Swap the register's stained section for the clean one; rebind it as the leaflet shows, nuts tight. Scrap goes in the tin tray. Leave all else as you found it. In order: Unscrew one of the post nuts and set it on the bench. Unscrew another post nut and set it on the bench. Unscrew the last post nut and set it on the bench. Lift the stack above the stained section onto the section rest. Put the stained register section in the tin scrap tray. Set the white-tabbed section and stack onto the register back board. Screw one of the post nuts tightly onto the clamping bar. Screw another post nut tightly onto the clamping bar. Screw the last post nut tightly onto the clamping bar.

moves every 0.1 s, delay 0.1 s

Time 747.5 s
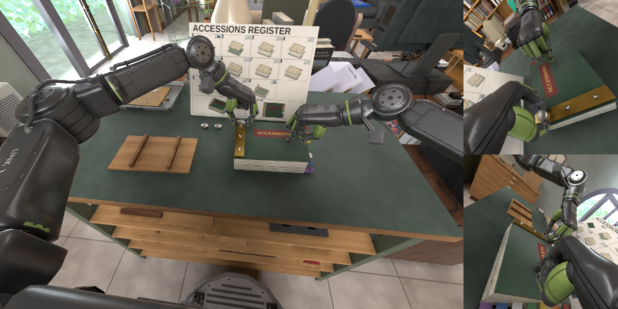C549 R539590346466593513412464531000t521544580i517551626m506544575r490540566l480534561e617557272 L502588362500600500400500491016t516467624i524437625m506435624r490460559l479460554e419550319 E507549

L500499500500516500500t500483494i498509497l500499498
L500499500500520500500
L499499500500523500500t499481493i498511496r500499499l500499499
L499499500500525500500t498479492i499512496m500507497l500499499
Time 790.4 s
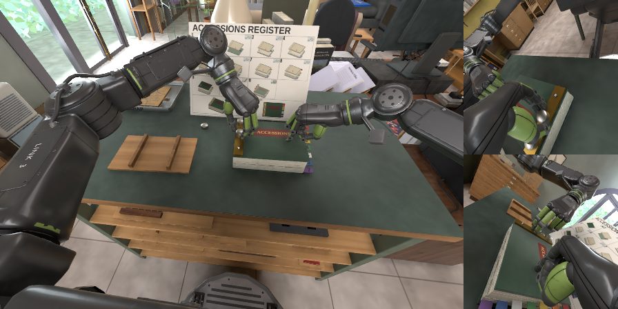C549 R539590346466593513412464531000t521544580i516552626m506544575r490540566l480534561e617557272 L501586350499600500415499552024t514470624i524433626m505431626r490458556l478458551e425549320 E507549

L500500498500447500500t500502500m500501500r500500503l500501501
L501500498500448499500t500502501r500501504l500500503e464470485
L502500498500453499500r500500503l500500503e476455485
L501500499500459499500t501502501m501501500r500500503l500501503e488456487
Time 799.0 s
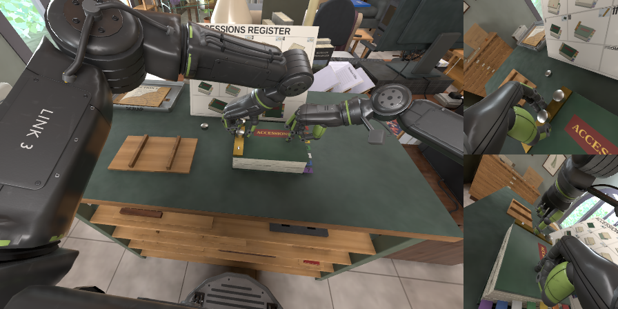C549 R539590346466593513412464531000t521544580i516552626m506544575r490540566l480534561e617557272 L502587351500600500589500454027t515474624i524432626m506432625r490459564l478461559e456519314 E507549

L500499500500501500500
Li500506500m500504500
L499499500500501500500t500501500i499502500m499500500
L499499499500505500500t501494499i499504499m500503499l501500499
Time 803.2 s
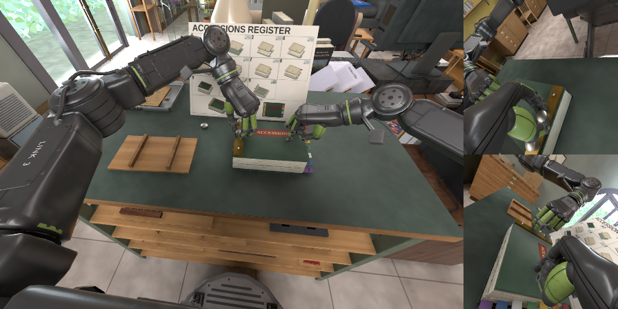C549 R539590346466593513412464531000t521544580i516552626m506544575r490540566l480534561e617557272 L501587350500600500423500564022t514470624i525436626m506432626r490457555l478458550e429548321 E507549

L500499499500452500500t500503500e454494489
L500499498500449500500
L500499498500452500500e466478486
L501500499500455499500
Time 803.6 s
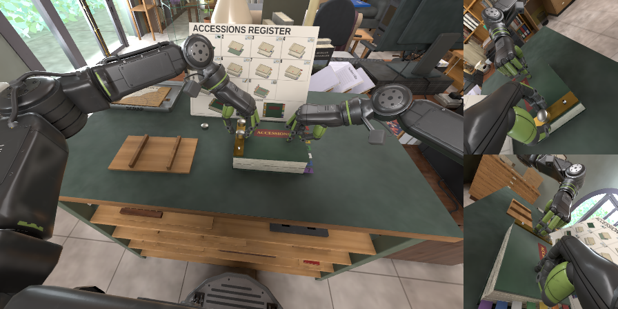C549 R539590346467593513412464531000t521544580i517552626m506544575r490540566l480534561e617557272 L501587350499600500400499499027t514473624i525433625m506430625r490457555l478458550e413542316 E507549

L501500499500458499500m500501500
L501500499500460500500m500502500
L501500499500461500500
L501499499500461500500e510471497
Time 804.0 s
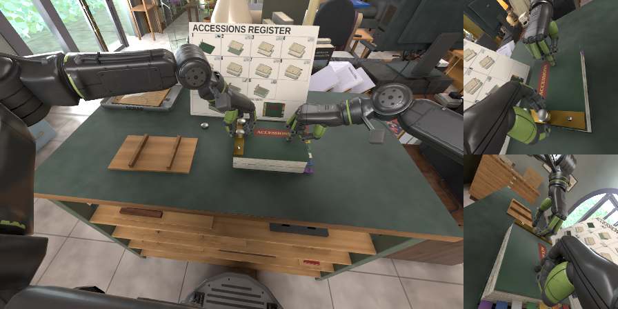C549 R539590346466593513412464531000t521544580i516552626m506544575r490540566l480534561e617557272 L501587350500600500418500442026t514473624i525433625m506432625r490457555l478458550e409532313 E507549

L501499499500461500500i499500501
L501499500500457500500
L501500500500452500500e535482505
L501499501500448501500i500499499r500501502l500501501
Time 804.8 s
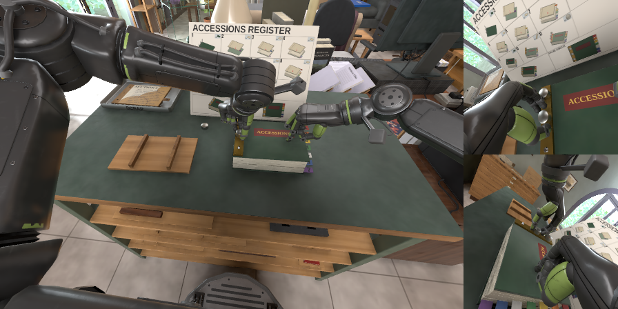C549 R539590346466593513412464531000t521544580i516552626m506544575r490540566l480534561e617557272 L502587351500600500549500413027t514474624i524432625m506432625r490459561l478460554e441520316 E507549

L501500499500444500500r500500502l501502503
L501500499499459500500
L500500498499481501500r500500502l500500502
Lr500500502
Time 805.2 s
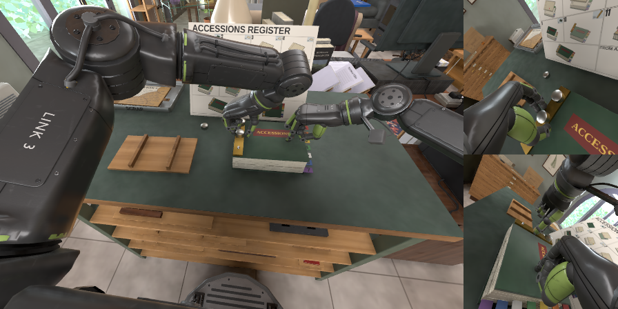C549 R539590346466593512412464531000t521544580i516552626m506544575r490540566l480534561e616557272 L503587351500600500588500453027t514474624i524432625m506432625r490459563l479462557e453523316 E507549

Lr500500502l500500501
Lm500501500r500500503l500500502
Lt501496500i500504500m500505500
L500499500500501499500
Li500504500m500505500
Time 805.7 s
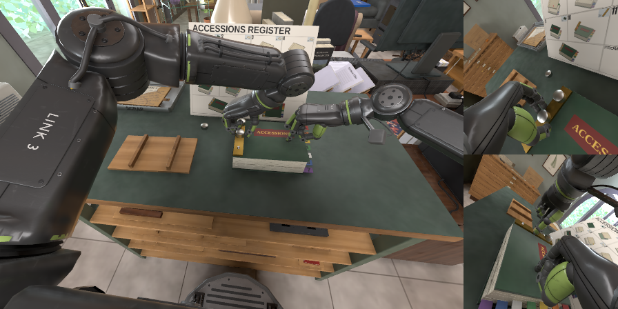C549 R539590346466593513412464531000t521544580i516552626m506544575r490540566l480534561e617557272 L502587351500600500589500454023t515472624i524434625m506434625r490459566l478461560e454524316 E507549

L499499500500501500500t500497500i500504500m500500499
L500499499500506500500t500497500i500504500m500499499
L500499499500512500500t500501500i499500500m500501499
L499499499500525500500t500495499i499502499m500506499r500500499l501499499e482489498
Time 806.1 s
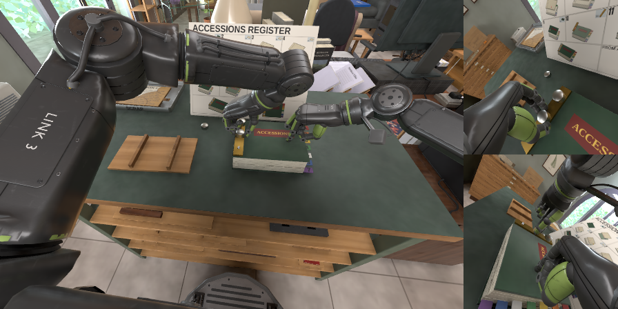C549 R539590346466593513412464531000t521544580i516552626m506544575r490540566l480534561e617557272 L503587351500600500586500448020t515470624i524437626m506434625r490459566l478461560e452523316 E507549

L498500499500542500500t501490497i499505498m499509498r500500497l501500497
L498499498500552499500t501489497l501500497
L498499498499555499500t500488497i499505499r500500497l501500497e449497497
L498499499500556500500t499487496i499506498r500500497l501500497
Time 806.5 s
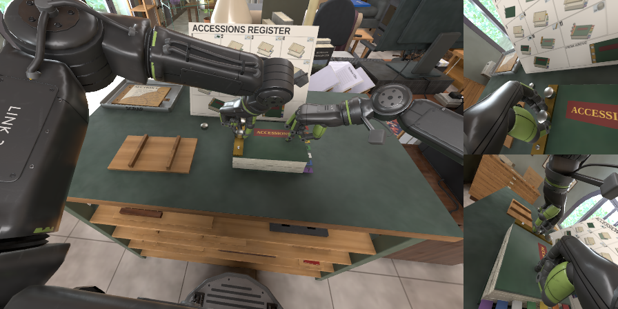C549 R539590346466593513412464531000t521544580i516552626m506544575r490540566l480534561e617557272 L502587350500600500538500408018t517469624i524437625m506436625r490460564l479461557e435519315 E507549

L498499499500556500500t499486496i499507498m500507497r500500497e447508494
L497499499500552499500t499485495i499508498m500508497r500500497l500500498
L497499499500549499500r500500497l500500498e461511492
L497499499500545499500
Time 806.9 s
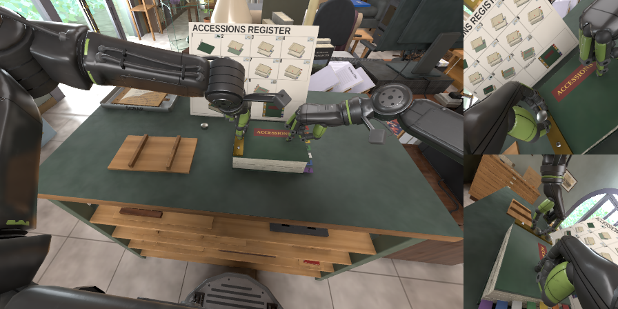C549 R539590346466593513412464531000t521544580i516552626m506544575r490540566l480534561e617557272 L502587350500600500460500409017t517468624i524437625m506436625r490460560l479461554e416523313 E507549

L498499499500541499500t498487495m500509496r500499497l500499498e479513496
L498499500499538499500
L498498500499538500500
L498498500500539499500e497538508
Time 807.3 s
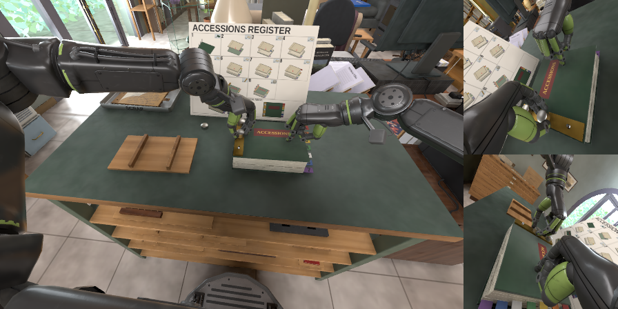C549 R539590346466593513412464531000t521544580i516552626m506544575r490540566l480534561e617557272 L502587350500600500418500443017t516468623i524437625m506436626r490459557l479460552e410528312 E507549

L498498501500540499500t499487496r499499499l500499499e504550511
L497498501499543500500e516547512
L497498501499548500500
L498498501500553500500
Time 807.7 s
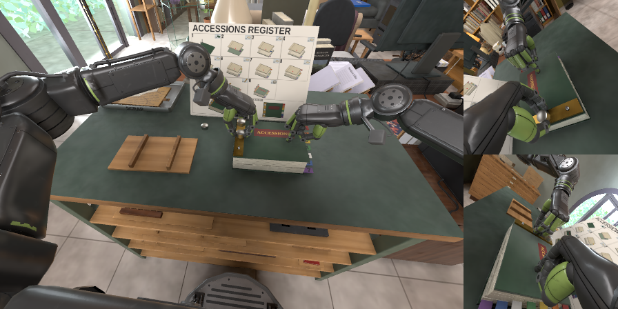C549 R539590346466593513412464531000t521544580i516552626m506544575r490540566l480534561e617557272 L501587350500600500400500509017t515467623i524437625m506435626r490458556l478459551e416549317 E507549

L498498501500554500500
Re500502500 L498497501499547500500e548494509
L499497500499526500500
hold
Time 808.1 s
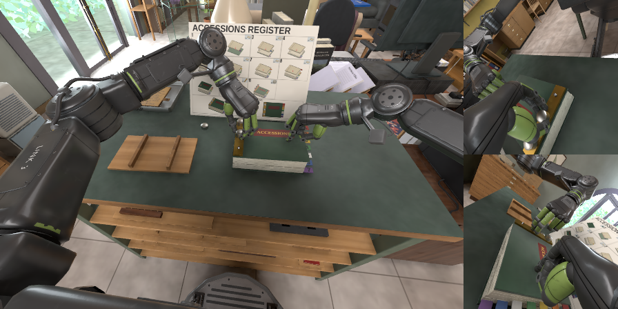C549 R539590346466593512412464531000t521544580i516552626m506544575r490540566l480534561e617557272 L501587350500600500430500572017t515468623i524437625m506435626r490458556l478459551e433548321 E507549

hold
Lt500490497i498506498m500509496r500499500l500499500
L499497500500498500500t500496499i499502499m500504498
L499497499500492500500t500501500i500499500m500499500r500501500l500501500
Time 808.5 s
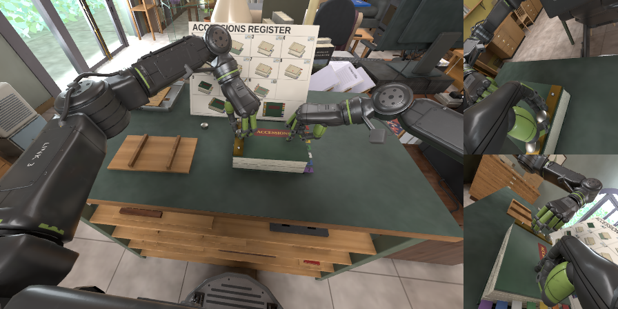C549 R539590346466593513412464531000t521544580i516552626m506544575r490540566l480534561e617557272 L501587350500600500432500573017t515468623i524438625m505435626r490458556l478458551e433548321 E507549

L499498499500483500500t500503500i500497500m500497500r500501500l500501500
L499499499500470500500t500503500i500497500m500497500
L499500499500458500500e459497491
L500500499500453500500
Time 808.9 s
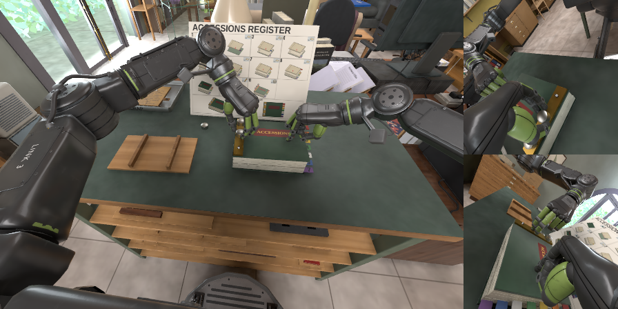C549 R539590346466593513412464531000t521544580i516552626m506544575r490540566l480534561e617556272 L501587350500600500411500546024t514471624i524434625m505431626r490459556l478459551e421548319 E507549

L501500499500452500500
L501501498500454499500
L501500498500457499500e481480490
L501500499500458500500
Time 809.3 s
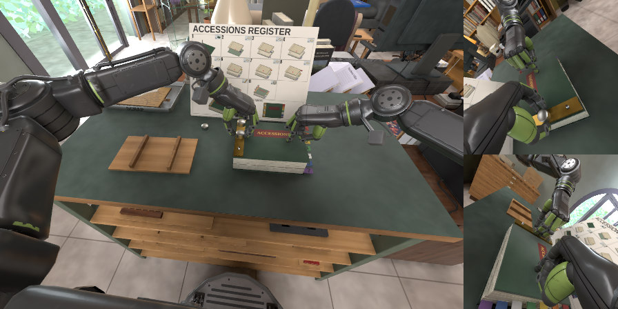C549 R539591346466593513412464531000t521544580i517552626m506544575r490540566l480534561e617557272 L501587350500600500402500479025t514472624i524433625m505431626r490459556l478459551e409543314 E507549

L501500499500459500500
L501500500500459500500e506494502
L501500500500456500500
L502500500500454500500
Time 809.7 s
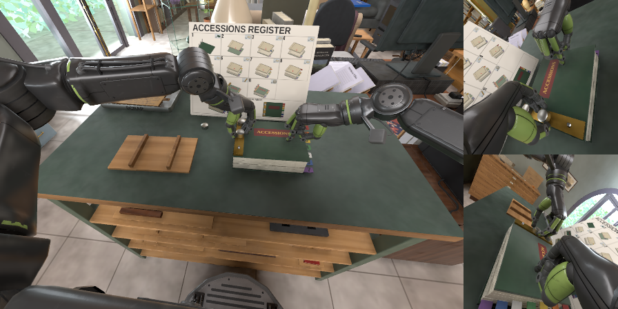C549 R539590346466593513412464531000t521544580i517552626m506544575r490540566l480534561e617557272 L502587350499600500433500426025t514472624i524433625m505431626r490459556l478459551e411537315 E507549

L502500500500453500500i500499500
L501500500500457500500r500501502l501500501
L500500501500475500500
L499499500500492501500t500501500r500500503l500500502
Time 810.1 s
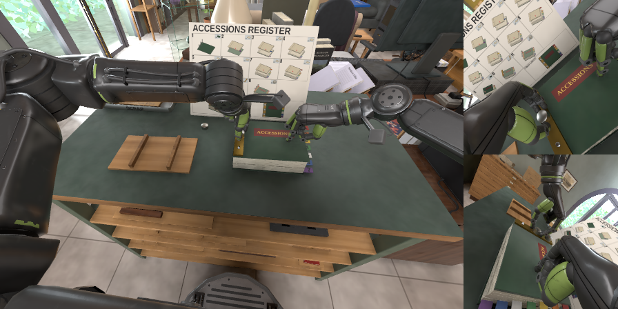C549 R539590346466593513412464531000t521544580i516552626m506544575r490540566l480534561e617557272 L502587350501600500489500401025t514472624i524432625m505431626r490459557l478459551e422534318 E507549

L499499499500499501500
hold
L500500500t501501501m501501500r500500503l500500502
Lt501497501i500505500m501506499r500501507l501502507
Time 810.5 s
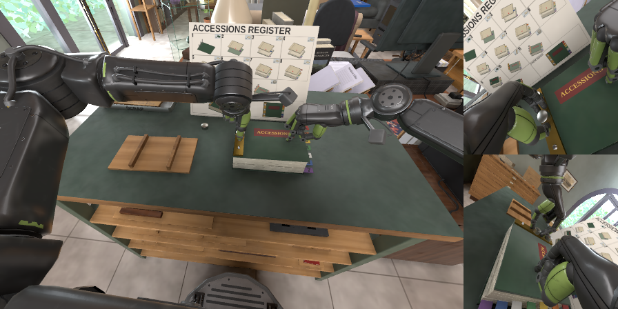C549 R539590346466593513412464531000t521544580i517552626m506544575r490540566l480534561e617557272 L502587350500600500491500400026t514473624i524432625m505431626r490459560l478459553e423534318 E507549

L500500499
L500500498500501500500t500495500i500505500m500506500l501501504
Lt500500499i500506500m500501500
Lt500495499i499503499m500503499
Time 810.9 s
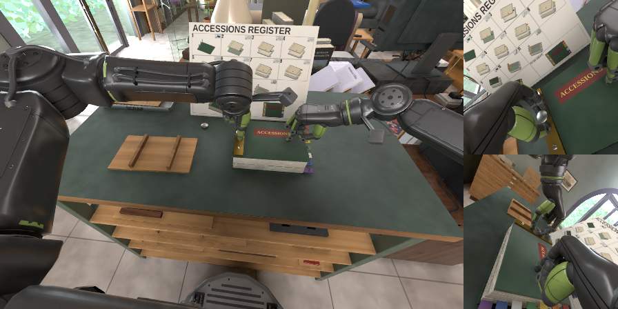C549 R539590346466593513412464531000t521544580i517552626m506544575r490540566l480534561e617557272 L502587350500600500491500400020t515471625i524436626m506436626r490460566l479461560e423534318 E507549

L499500499500501500500t501488497i498506498m500506497r500500497l500499498
L499500499500503500500t502481494i498508497m499509496l501500497
L499500499500509500500t502484495m499508496r500500497l501500497e493500498
L499500499500518500500t501486496r500500497l501499497
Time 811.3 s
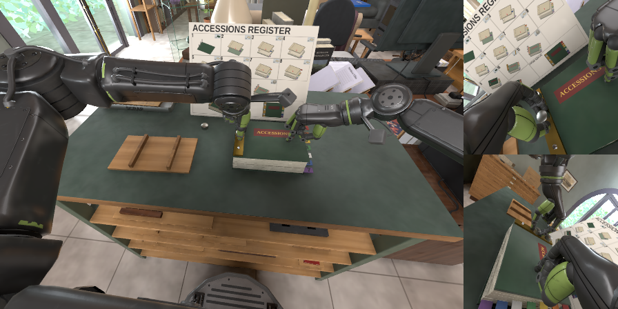C549 R539590346466593513412464531000t521544580i516552626m506544575r490540566l480534561e617557272 L502587350500600500487500401017t515469624i524437626m506436625r490460564l479461557e421534317 E507549

L499500499499533500500m500507497r500500497l501500498
L499499499499544500500t500485495i499509497m500508497r500500497l500500498e469509491
L498499499500545499500t500484495r500500497l500500498e475505491
L499499499500544499500l500500498
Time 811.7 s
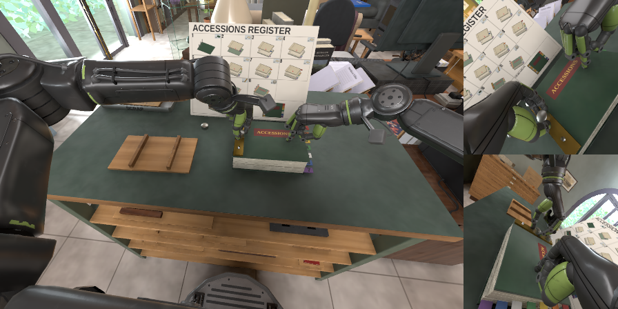C549 R539590346466593512412464531000t521544580i517552626m506544575r490540566l480534561e617557272 L502587350499600500439499421016t516468624i524438625m505437625r490460560l479461554e411537314 E507549

L499499500500542499500r500499497l500499498
L499498500500542499500t499485495m501509496
L499498500501542500500e508526506
L499498500501545500500r500499499l500499499e519530510
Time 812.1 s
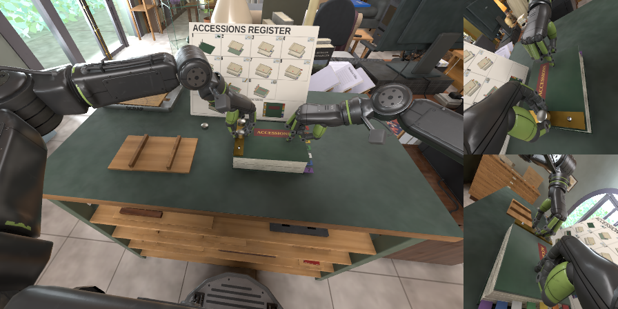C549 R539590346466593513412464531000t521544580i517552626m506544575r490540566l480534561e617557272 L502587350500600500404500471016t516468624i524438625m506436625r490459557l479459552e410545315 E507549

L499498500500548500500
L499498500500550499500
L499497500500545499500t499485495r499499499
L499497500500526500500
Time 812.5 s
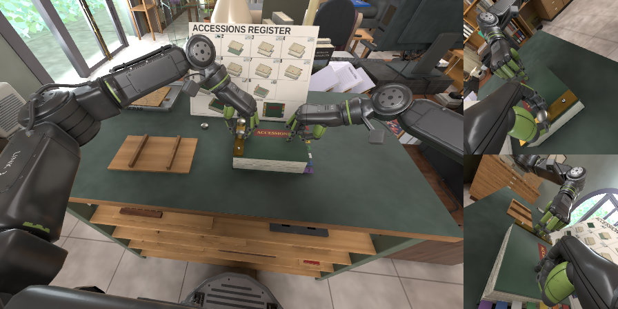C549 R539590346466593512412464531000t521544580i517552626m506544575r490540566l480534561e617557272 L501588350500600499409500540016t516468624i524438625m506436625r490459557l478459551e424552320 E507549

hold
L499497499501501500500
hold
hold
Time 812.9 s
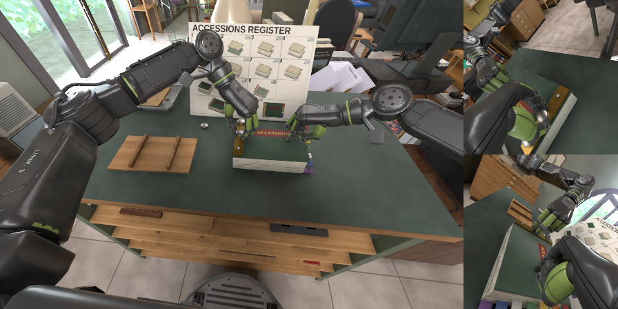C549 R539590346466593512412464531000t521544580i517552626m506544575r490540566l480534561e617557272 L501588350500600500415500553016t516468624i524438625m506436625r490458556l478459551e426552320 E507549

L499499499
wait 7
Lt498487496i498507498m500508497r500499500
L499497500500498500500t499495499i499503499m500503499
L499497499500492500500t500501500i500499500m500499500r500501500
L499498499500484500500t500503500i500497500m500497500r500501500
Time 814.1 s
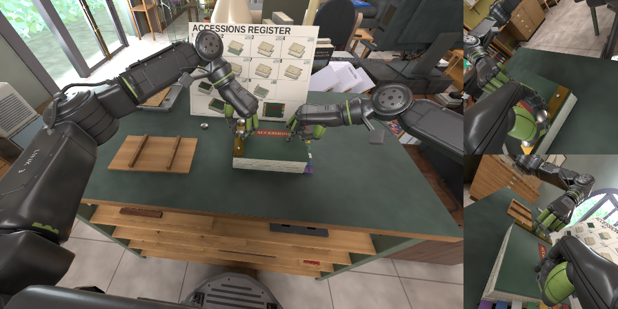C549 R539590346466593513412464531000t521544580i516552626m506544575r490540566l480534561e617557272 L501588350500600500414500551017t515469624i524437625m506436625r490457556l478459551e425552320 E507549

L500498499500470500500t500504500i500496500m500496500
L500499499500457500500
L500500499500453500500i500498500m500499500e468489489
L500500499500454500500t500502500r500501502l501502503
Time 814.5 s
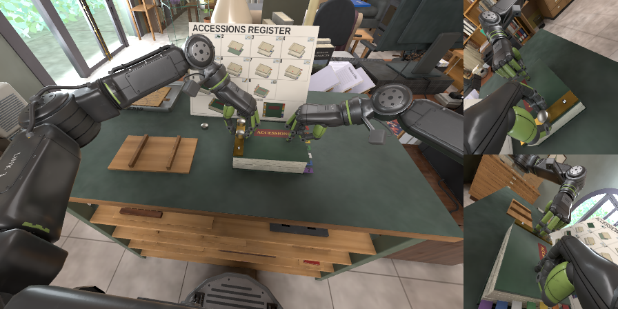C549 R539590346466593513412464531000t521544580i517552626m506544575r490540566l480534561e617557272 L501587350500600500400500503025t515472624i524433625m506431625r490458556l478459551e413550316 E507549

L501499499500456500500r500501506l501502506
L501500499500457500500
L501500499500455500500i499499500l500501503e504503502
L501499499500452500500r500500502l500500502e515511507
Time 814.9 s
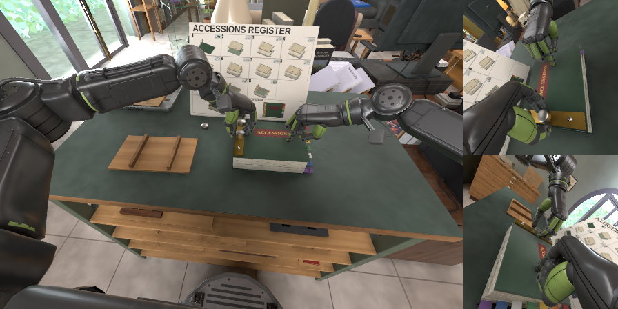C549 R539590346466593513412464531000t521544580i517552626m506544575r490540566l480534561e617557272 L501587350499600500419499441027t515474624i524433625m506432625r490460562l479461557e410546315 E507549

L501499500500449499500r500500502l500500502
L501499501500450500500r500500502
L501499500501461501500r500500502
L500499500501480501500r500500502l500500501
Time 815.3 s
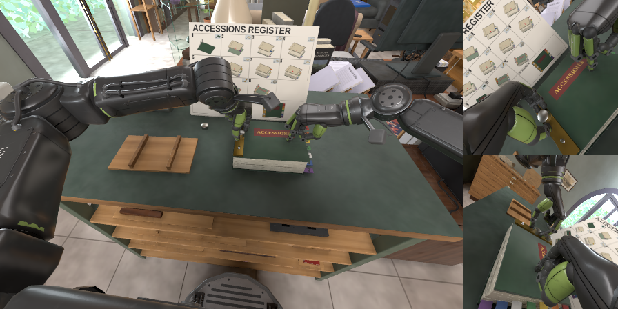C549 R539590346466593513412464531000t521544580i517552626m506544575r490540566l480534561e617557272 L502587350501600500478500403027t515474624i523432625m506432625r490460564l478461559e421546319 E507549

hold
hold
L500500499
Lt500495500i500505500m500505500
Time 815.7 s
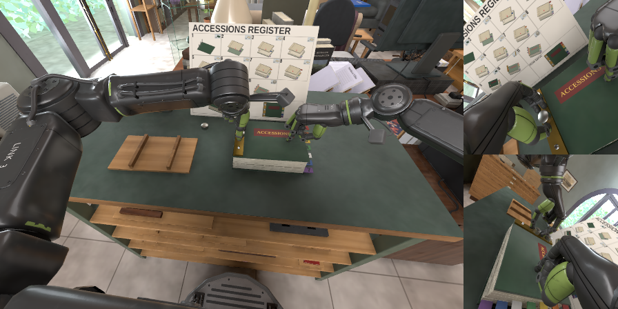C549 R539590346466593513412464531000t521544580i517552626m506544575r490540566l480534561e617557272 L502587350500600501488501401027t515474624i523432625m506432625r490460566l478461559e422546319 E507549

L500500498
L500500498i500505500m500505500
L500500499t500499500i500505500m500501500
Lt501492498i500505499m500505498r500500499l501500499
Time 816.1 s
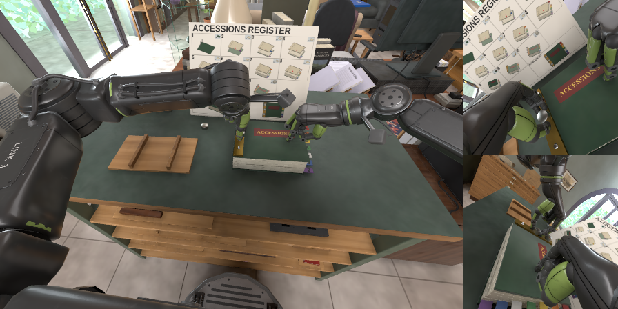C549 R539590346466593512412464531000t521544580i517552626m506544575r490540566l480534561e617557272 L502587350500600501487501401020t515470624i524436626m506435626r490460566l478461560e422546319 E507549

Lt502482494i499508497m500510496r500500497l501500497
Lt503474490i498512495m500514494
Lr500500497l501500497
L500499499500502500500i498512496m499514494r500500497l501499498
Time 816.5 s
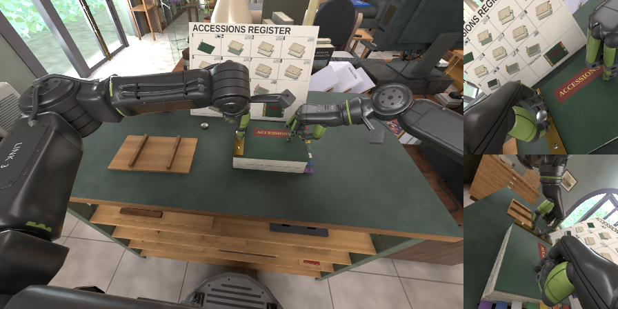C549 R539590346466593512412464531000t521544580i517552626m506544575r490540566l480534561e617557272 L502587350500600500487500401016t515468624i524438625m507436625r490460563l479461556e422546319 E507549

L500499499500505500500l501499498
L499499499500509500500r500500497l500500498
L499499499500513500500
L500499499499519500500t501476491r500499497l500500498e486500496
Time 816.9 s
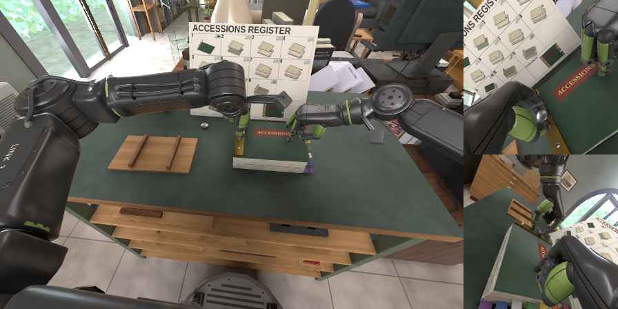C549 R539590346466593512412464531000t521544580i517552626m506544575r490540566l480534561e617557272 L502587350500600501475501403015t517468624i524438625m506437625r490460559l479460554e419547318 E507549

L500499499499528500500
L499499499500533499500
L499499498500535499500t499476491m500512495r500499498l500499499
L499499499500535500500
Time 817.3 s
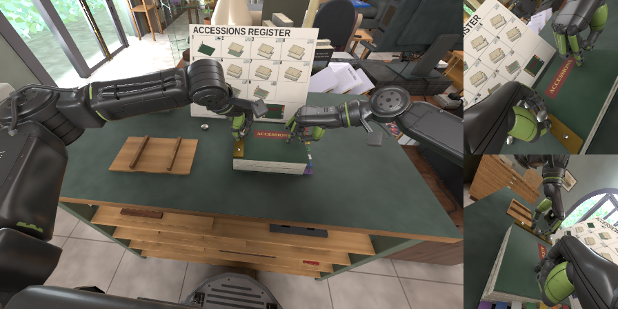C549 R539592346466593513412464531000t521544580i517551626m506544575r490540566l480534561e617557272 L502589350500600500435500424015t519467624i524437625m506438625r490459557l479460552e411550316 E507549

L499498499500535500500
L499498499500535500500t497477491r499499499l500499499
L499498499500535500500
L499498499500535500500
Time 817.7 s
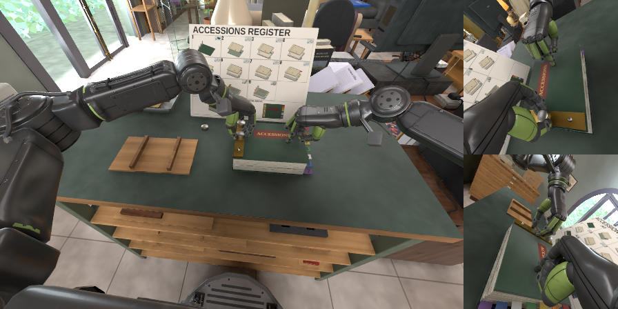C549 R539592346466593512412464531000t521544580i517551626m506544575r490540566l480534561e617557272 L502589350500600500406500466015t520467624i524437625m506438625r490458556l478458551e410553315 E507549

L499498499500535500500t495477491i498514495r500499500
L499498500500528500500
L499498500500514500500t492478491m500513494
L499498499500504500500
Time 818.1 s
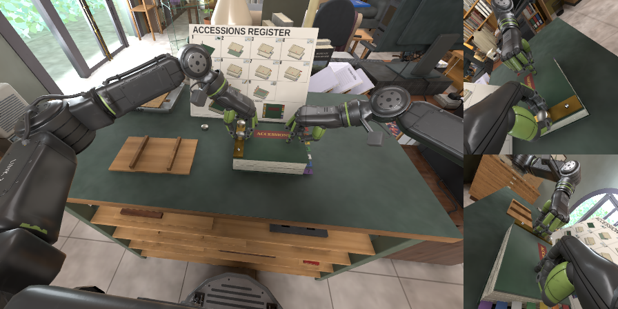C549 R539592346466593512412464531000t521544580i517551626m506544575r490540566l480534561e617557272 L501589350500600500400500503014t521466624i525439625m505437625r490457556l478458551e414556316 E507549

Lt491478491i497512496
hold
Lt495489496i499506498m501507497
Lt501500500i501500500m501500500
Lt500502500i500498500m500498500
L500498500t500504500i500496500m500496500
Lt497509500i499492499m500493499r500501502l500501501
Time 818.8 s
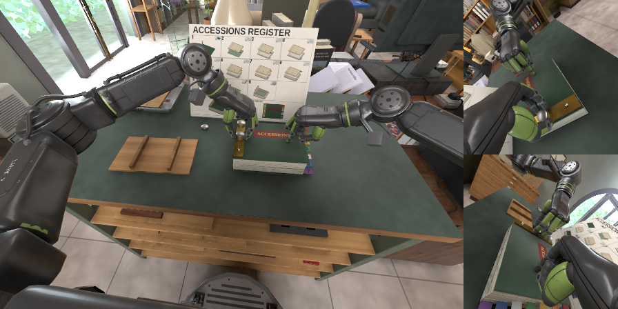C549 R539592346466593513412464531000t521544580i517551626m506544575r490540566l480534561e617557272 L501589350500600500400500504019t521469624i525436625m504434626r490457556l478458551e414556317 E507549

Lt495510500i499492499m501493499r500500504l501503503
Lt495506500i499495500m501496500r500501505l501502505
Lm501500500r500501503
Li500501501r500503504l500500502
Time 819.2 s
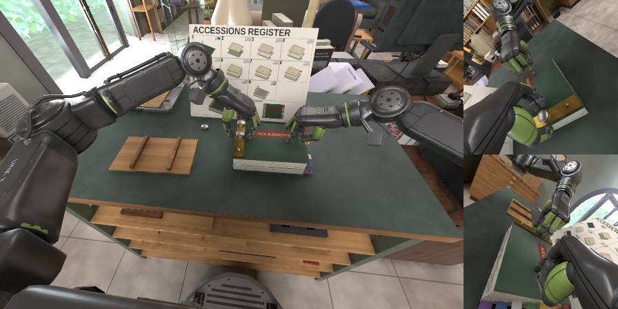C549 R539592346466593513412464531000t521544580i517551626m506544575r490540566l480534561e617557272 L501589350500600500400500504034t516477624i524428625m505428625r490458561l479461555e415556317 E507549

Lm501501500r500502503l500500502
L499494499r500501503
L499485499t499500501r500500502l500500502
L492480506r500500502
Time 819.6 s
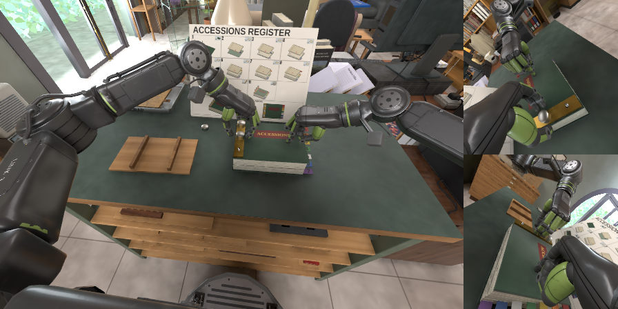C549 R539592346466593512412464531000t521544580i517551626m506544575r490540566l480534561e617557272 L501586350500600500400500504033t516477624i524429626m506429625r490460564l478461558e415555317 E507549

L479481516l501500502
L469489523500495500500
L465500527500487500500
L466511528500477500500
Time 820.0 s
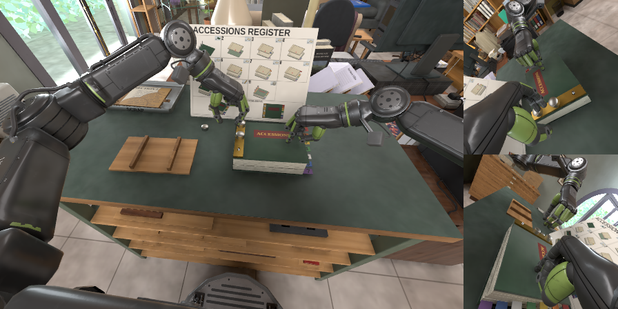C549 R539592346466593513412464531000t521544580i517551626m506544575r490540566l480534561e617557272 L490582359500600500400500495033t515477625i524429626m506429625r490460566l479461559e410553315 E507549

L470519527500467500500e475501488
L474524526500462500500
L475525526500460500500
L477523524500463500500
